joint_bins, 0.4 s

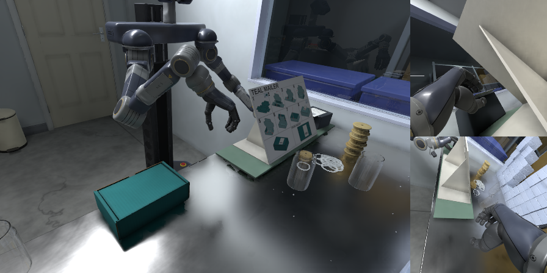R joints 39 69 -38 77 72 -99 -31, 558 -231 955, 0 0 -100, 60 80 0, 41, tips 15 19 124, 21 75 125, 4 75 125, -13 75 121, -28 76 110. L joints 75 47 -105 72 -99 -55 148, 613 412 844, 94 28 -21, -20 -6 -98, 21, tips 15 -28 124, 21 -63 125, 4 -64 125, -13 -63 122, -27 -62 109. Torso joints 466. Base. Camera 955 -749 1275, -58 66 -49, 73 68 5

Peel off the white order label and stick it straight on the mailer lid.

128 128 128 128 128 128 128 108 128 128 128 128 128 128 128 128 128 128 128 128 128 128 128 128 128 128 128 128 128 128 52 128 126 128 128 127 128 128 128 128 128 128 128 128 126 128 128 128 128 128
